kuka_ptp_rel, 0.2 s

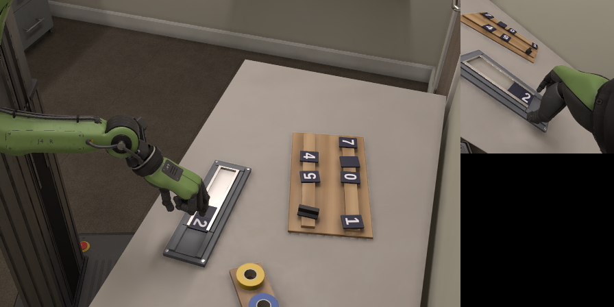R joints -28 18 111 -45 29, 329 -260 71, 4 3 -100, 97 -25 3, 35, tips 15 12 124, 15 80 126, 6 44 74, -10 40 66. Torso joints 909. Base. Camera 411 -1099 946, 1 76 -65, 100 -2 -1

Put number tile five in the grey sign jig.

PTP_REL {A1 6.16, A2 -4.22, A3 -2.33, A4 -3.63, A5 -4.54}
